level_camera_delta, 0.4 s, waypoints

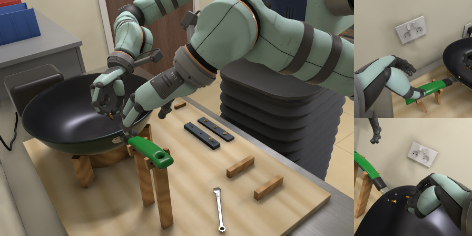R -171 363 564, 4 84 -55, -67 -39 -63, 0, tips 14 30 90, 15 47 92, 6 37 56. L -69 284 423, -26 89 37, 82 0 58, 46, tips 12 -10 105, 18 -69 105, 3 -69 105. Base. Camera 1397, -4 56 83, 100 7 0

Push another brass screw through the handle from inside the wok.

R500518476499503496501t500503498i501496498m500500498 L500501499500500500501t500501500i500500500m500500500 B501500501
